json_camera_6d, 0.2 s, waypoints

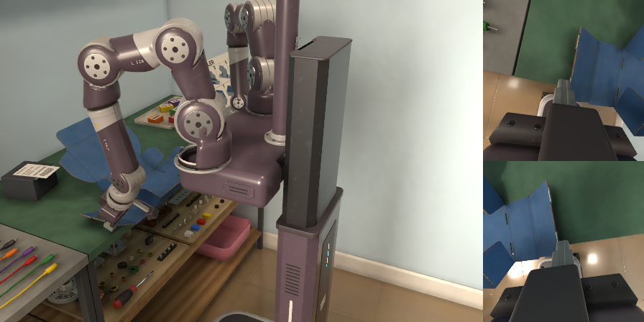R -121 -40 1639, -53 74 41, 42 -19 89, 0. L -352 171 1217, -39 60 70, 39 -58 72, 0. Base. Camera 731, 0 -90 -44
{"right": {"position": [-0.121, -0.040, 1.639], "rotation": [-0.736, -0.644, 0.208, 0.417, -0.190, 0.889], "gripper": 0.000}, "left": {"position": [-0.352, 0.171, 1.217], "rotation": [-0.834, -0.552, 0.006, 0.389, -0.580, 0.715], "gripper": 0.000}, "base": [0.000, 0.000, 0.000]}

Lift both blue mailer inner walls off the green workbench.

{"right": {"position": [-0.138, -0.057, 1.622], "rotation": [-0.702, -0.655, 0.280, 0.396, -0.033, 0.918], "gripper": 0.000}, "left": {"position": [-0.360, 0.142, 1.222], "rotation": [-0.864, -0.503, -0.030, 0.384, -0.697, 0.605], "gripper": 0.000}, "base": [0.000, 0.000, 0.000]}
